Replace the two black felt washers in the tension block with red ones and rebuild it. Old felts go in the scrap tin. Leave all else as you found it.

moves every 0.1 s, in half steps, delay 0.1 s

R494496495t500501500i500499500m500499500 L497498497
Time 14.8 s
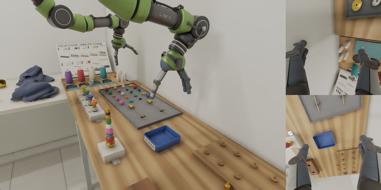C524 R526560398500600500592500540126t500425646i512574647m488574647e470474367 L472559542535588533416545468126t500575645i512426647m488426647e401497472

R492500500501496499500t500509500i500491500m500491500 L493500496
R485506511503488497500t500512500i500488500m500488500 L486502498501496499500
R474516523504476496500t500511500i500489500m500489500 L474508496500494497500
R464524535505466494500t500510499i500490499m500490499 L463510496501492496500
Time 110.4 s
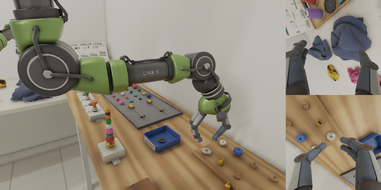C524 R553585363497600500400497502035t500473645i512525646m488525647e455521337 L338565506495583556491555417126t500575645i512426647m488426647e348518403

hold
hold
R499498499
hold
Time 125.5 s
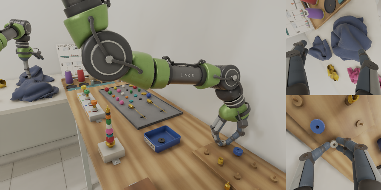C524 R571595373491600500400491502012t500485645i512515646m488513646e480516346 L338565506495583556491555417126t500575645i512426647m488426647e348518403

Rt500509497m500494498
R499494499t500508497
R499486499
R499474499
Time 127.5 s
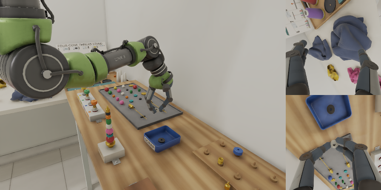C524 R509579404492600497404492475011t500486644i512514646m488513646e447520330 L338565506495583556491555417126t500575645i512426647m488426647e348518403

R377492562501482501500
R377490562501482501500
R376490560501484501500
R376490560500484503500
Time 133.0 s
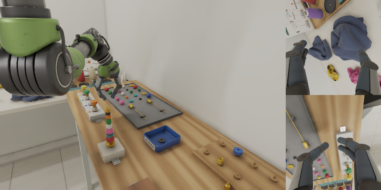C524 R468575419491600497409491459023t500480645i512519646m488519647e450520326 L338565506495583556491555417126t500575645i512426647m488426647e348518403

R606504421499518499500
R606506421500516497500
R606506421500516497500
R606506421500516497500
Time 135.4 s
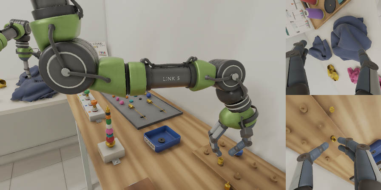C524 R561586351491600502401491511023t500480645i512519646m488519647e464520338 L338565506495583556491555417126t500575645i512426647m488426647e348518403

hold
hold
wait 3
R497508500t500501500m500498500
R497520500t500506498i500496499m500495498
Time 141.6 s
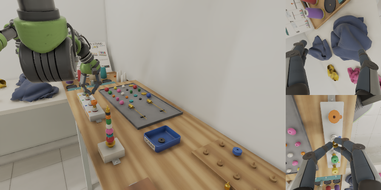C524 R438579440493600495417491445000t500492645i512510646m488507646e448520349 L338566506495583556491555417126t500575645i512426647m488426647e348518403

hold
R500500497
hold
hold
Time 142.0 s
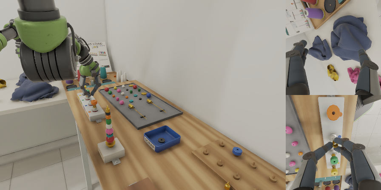C524 R438580440492600495417491445000t500492645i512510646m488507646e448520349 L338565506495583556491555417126t500575645i512426647m488426647e348518403

R503506500
R504514501
R504520501
R501524499
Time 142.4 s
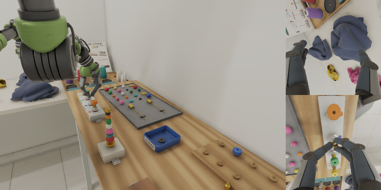C524 R438582441492600495417491445000t500492645i512510646m488507646e448520350 L338565506495583556491555417126t500575645i512426647m488426647e348518403

R501526499
R500528497
R500520497
hold
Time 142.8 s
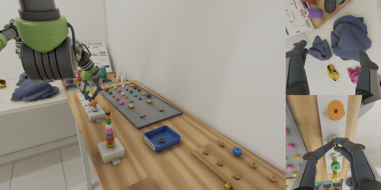C524 R438586441492600495417491445000t500492645i512510646m488507646e448520350 L338565506495583556491555417126t500575645i512426647m488426647e348518403

hold
R503500497
hold
hold
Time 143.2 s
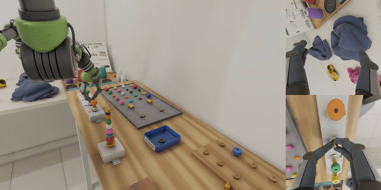C524 R438587441492600495417491445000t500492645i512510646m488507646e448520350 L338565506495583556491555417126t500575645i512426647m488426647e348518403

R500500497t500504498i500494498m500499500
Rt500499500i500500501m500499500
Rt500498500i500502500m500501500
R501498499t500498500i500503500m500503500
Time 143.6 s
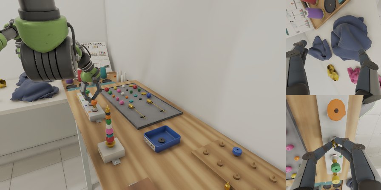C524 R438587441492600495417491445003t500490645i512511647m488507646e448520350 L338565506495583556491555417126t500575645i512426647m488426647e348518403

R501492499t500497500i500504500m500505500
R501482499t500491500i500508500m500510500
R500466497t500484500i500517499m500519500
R504452496i500518499m500520500
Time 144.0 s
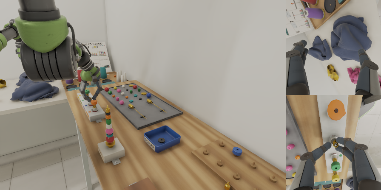C524 R438584441492600495417491445020t500481645i512520646m488517646e448520350 L338565506495583556491555417126t500575645i512426647m488426647e348518403

R518442486500502500500i500508500m500511501
R538444475500506500500i500500501m500503501
R570460458500510500500m500498500
R595480443501514499500i500497500m500498500
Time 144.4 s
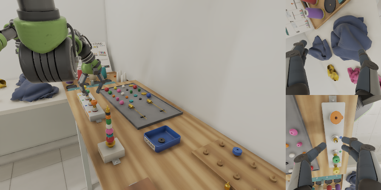C524 R444575438492600496416491447038t500473645i512528647m488527647e449520346 L338565506495583556491555417126t500575645i512426647m488426647e348518403

R612494432500516497500
R618500429500516497500
R621502428500516497500
R619504430501516496500
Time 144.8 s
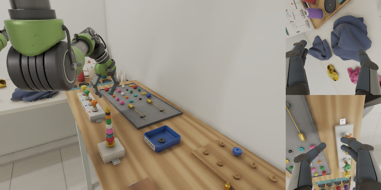C524 R464575426493600497411492455037t500473645i512526647m488526646e451521334 L338565506495583556491555417126t500575645i512426647m488426647e348518403

R619504430501518496500
R618504429501518496500
R618506429500518497500
R619506427500518497500
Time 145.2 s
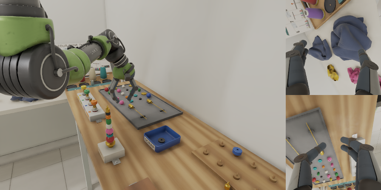C524 R484576414493600498406493465037t500473645i512526646m488526646e448520326 L338565506495583556491555417126t500575645i512426647m488426647e348518403

R621506428501518496500
R621506428501516496500
R619506430501516496500
R619506430500516497500
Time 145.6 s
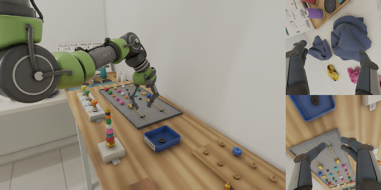C524 R505577402494600499403494475037t500473645i512526646m488526646e444520326 L338565506495583556491555417126t500575645i512426647m488426647e348518403

R621506431498518496500
R622506430498518496500
R621506431500518494500
R621504428501518496500
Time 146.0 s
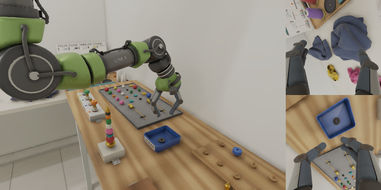C524 R526578390496600500401496486037t500473645i512526646m488526646e446520331 L338565506495583556491555417126t500575645i512426647m488426647e348518403

R619504430500518497500
R621504428500516497500
R619506430498516496500
R619506430498516496500
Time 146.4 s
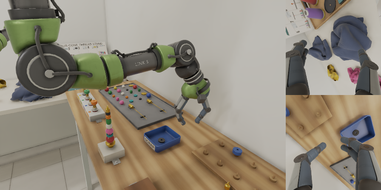C524 R547579378497600500400497496037t500473645i512526646m488526646e455521338 L338565506495583556491555417126t500575645i512426647m488426647e348518403

R619504430498518496500
R619504430498518496500
R611512433500516497500
R597520442500514497500
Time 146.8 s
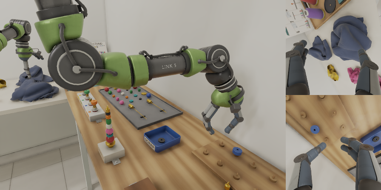C524 R568580366498600500400498506037t500473645i512526646m488526646e469519342 L338565506495583556491555417126t500575645i512426647m488426647e348518403

R567528458500510497500
R537530477
R512522489
R503510497
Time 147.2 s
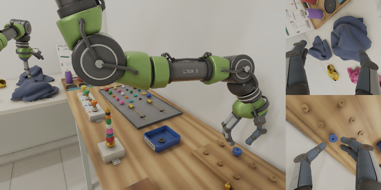C524 R577586361499600500401499511037t500473645i512526646m488526646e477517342 L338565506495583556491555417126t500575645i512426647m488426647e348518403

hold
hold
hold
R497510500
R496520499
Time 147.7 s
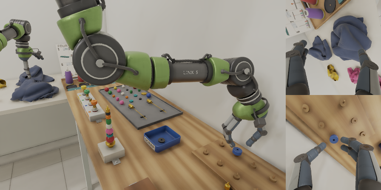C524 R577586361499600500401499511037t500473645i512526646m488526646e477517342 L338565506495583556491555417126t500575645i512426647m488426647e348518403

R496532499
R497538497
R497534497
R497524497
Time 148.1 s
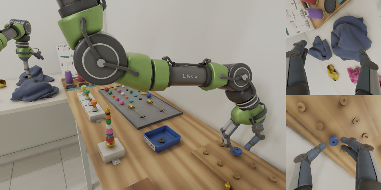C524 R577592361499600500401499511037t500473645i512526646m488526646e478516343 L338565506495583556491555417126t500575645i512426647m488426647e348518403

hold
hold
hold
Rt500504500i500496500m500496500
Rt500505500i500495500m500495500
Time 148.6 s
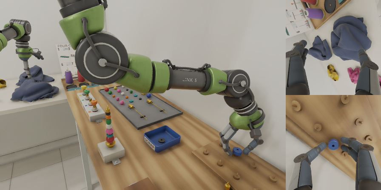C524 R577594361499600500401499511035t500473645i512526646m488526646e478516343 L338565506495583556491555417126t500575645i512426647m488426647e348518403

hold
Rt500505500i500495500m500495500
Rt500505500i500495500m500495500
Rt500502500i500498500m500498500
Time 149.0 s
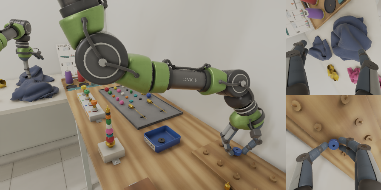C524 R577594361499600500401499511024t500479645i512520647m488520646e478516343 L338565506495583556491555417126t500575645i512426647m488426647e348518403

Rt500509497i500494498m500494498
Rt500515494i500489496m500490496
Rt500514494i500490496
R499492499t500513495i500488496m500490497
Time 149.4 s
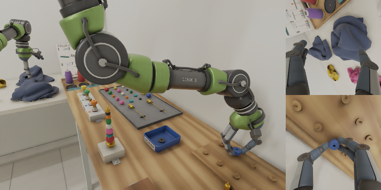C524 R577594361499600500401499511019t500482644i512519646m488518646e478516343 L338565506495583556491555417126t500575645i512426647m488426647e348518403

R499482499t500513495m500489497
R499468499t500514495i500487495m500488496
R496456499
R479450508500496500500
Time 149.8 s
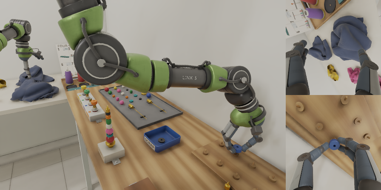C524 R577590361500600500401500511019t500482644i512518646m488517646e477517342 L338565506495583556491555417126t500575645i512426647m488426647e348518403

R460452521500492500500
R427464539500484500500
R402476555500476500500
R384484563500472500500
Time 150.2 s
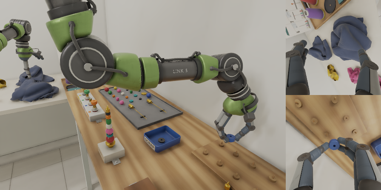C524 R567583367500600500400500502019t500482644i512518646m488517646e467519341 L338565506495583556491555417126t500575645i512426647m488426647e348518403

R379488566500470500500t500513495i500488496m500489496
R379490566501470501500
R379492566501470501500
R380492567501472501500
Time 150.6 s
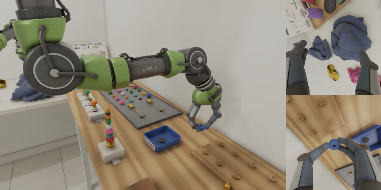C524 R546581379500600500401500484019t500482644i512518646m488517646e452521336 L338565506495583556491555417126t500575645i512426647m488426647e348518403

R380492567501472501500
R380492567501472501500
R380490564501470501500
R380490567501470501500
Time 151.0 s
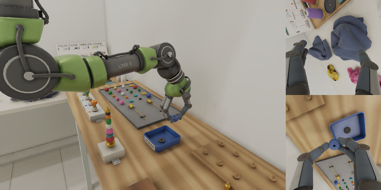C524 R525580391500600500405500468019t500482644i512518646m488517646e443520329 L338565506495583556491555417126t500575645i512426647m488426647e348518403

R380492567501470501500
R380492567501470501500
R380492567501470501500
R380490567501470501500
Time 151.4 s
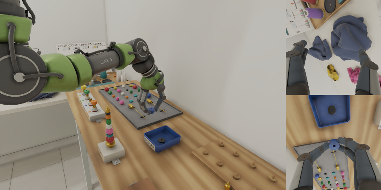C524 R504578402501600500413500451019t500482644i512518646m488517646e442519321 L338565506495583556491555417126t500575645i512426647m488426647e348518403

R380492567500472503500
R380492567500472503500
R380492567500472503500
R380492567501470501500
